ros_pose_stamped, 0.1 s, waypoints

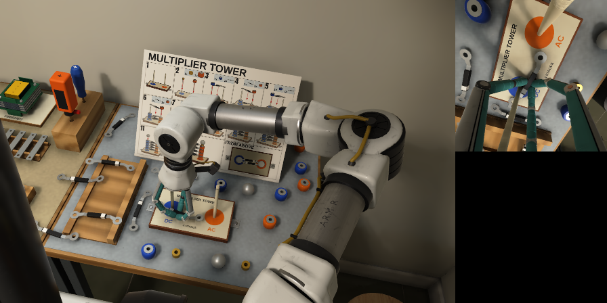R 457 -17 26, 0 1 -100, -99 17 0, 6, tips 0 -14 200, 5 4 199, -6 5 199. Base. Camera -75 -163 870, 67 5 -74, 17 -98 9
pose: {position: {x: 0.4575, y: -0.0172, z: 0.0261}, orientation: {x: -0.644, y: 0.765, z: 0.005, w: 0.005}}
gripper: {position: 0.0060}
thumb: {thumb_x: 0.0000, thumb_y: -0.0144, thumb_z: 0.1996}
index: {index_x: 0.0045, index_y: 0.0043, index_z: 0.1993}
middle: {middle_x: -0.0059, middle_y: 0.0045, middle_z: 0.1986}
base: {forward: 0.0000, left: 0.0000, turn_left: 0.000}

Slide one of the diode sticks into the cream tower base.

pose: {position: {x: 0.4571, y: -0.0167, z: 0.0265}, orientation: {x: -0.642, y: 0.767, z: 0.004, w: 0.005}}
gripper: {position: 0.0000}
thumb: {thumb_x: 0.0000, thumb_y: -0.0017, thumb_z: 0.1948}
index: {index_x: -0.0083, index_y: -0.0050, index_z: 0.1929}
middle: {middle_x: 0.0061, middle_y: -0.0035, middle_z: 0.1936}
base: {forward: 0.0000, left: -0.0002, turn_left: 0.000}
